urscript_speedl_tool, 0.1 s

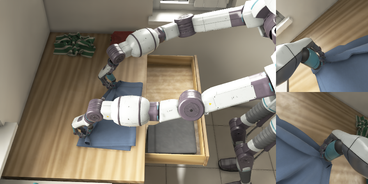R -140 1469 1385, 35 93 -12, -87 37 31, 0, tips 20 53 151, 29 67 154, 6 68 153. L -258 1472 1045, 17 99 -2, 97 -17 -16, 0, tips 24 -52 151, 34 -69 154, 6 -66 152. Base. Camera 1618, 1 74 67, 100 -1 0

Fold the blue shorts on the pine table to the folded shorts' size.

speedl(in_tool([0.005, 0.023, -0.009, -0.12, 0.01, -0.01]), a=5) # right
rq_move(255) # right
set_thumb([-0.012, -0.053, 0.033]) # right
set_index([-0.004, 0.039, 0.019]) # right
set_middle([-0.003, 0.024, 0.007]) # right
speedl(in_tool([-0.015, -0.027, -0.008, 0.15, -0.01, 0.00]), a=5) # left
rq_move(254) # left
set_thumb([-0.002, 0.046, 0.023]) # left
set_index([-0.004, -0.037, 0.020]) # left
set_middle([-0.003, -0.024, 0.009]) # left
set_base([0.000, 0.000, 0.00])
